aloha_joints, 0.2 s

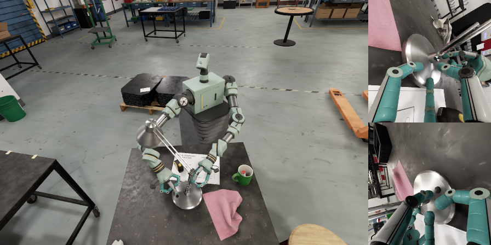R joints 25 66 2 88 104 -86 -156, 549 -541 904, 68 21 -70, -73 9 -68, 10, tips 0 1 146, 17 9 109, -17 10 109. L joints 73 -23 -88 47 -112 15 -3, 544 -423 889, 31 -90 -30, 10 -28 95, 34, tips 0 26 147, 22 -11 146, -22 -12 146. Torso joints 261. Camera 1010 -691 1819, -67 34 -66, 50 87 -6
[1.277, -0.404, -1.542, 0.829, -1.946, 0.260, -0.049, 0.24, 0.000, 0.026, 0.147, 0.022, -0.011, 0.146, -0.022, -0.012, 0.146, 0.438, 1.150, 0.026, 1.542, 1.822, -1.500, -2.723, 0.07, 0.000, 0.001, 0.146, 0.017, 0.009, 0.109, -0.017, 0.010, 0.109, 0.261]

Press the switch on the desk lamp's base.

[1.276, -0.404, -1.544, 0.827, -1.943, 0.261, -0.052, 0.24, 0.000, 0.025, 0.147, 0.022, -0.013, 0.147, -0.022, -0.013, 0.147, 0.431, 1.128, 0.026, 1.513, 1.803, -1.488, -2.761, 0.07, 0.000, 0.000, 0.146, 0.016, 0.010, 0.108, -0.017, 0.010, 0.109, 0.261]
